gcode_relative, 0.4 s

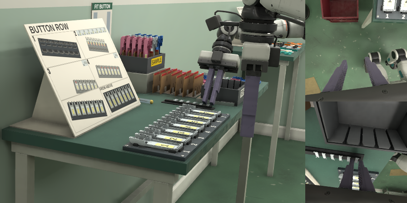R 445 -332 29, 12 56 -82, -98 21 0, 13. L 327 297 122, 0 0 -100, 0 -100 0, 51. Base. Camera 346 1271 379, 17 -96 -22, -98 -19 6

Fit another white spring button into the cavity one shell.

T1 G91 G1 X0.0 Y0.0 Z0.0 A0.0 B0.0 C0.0 S5.5
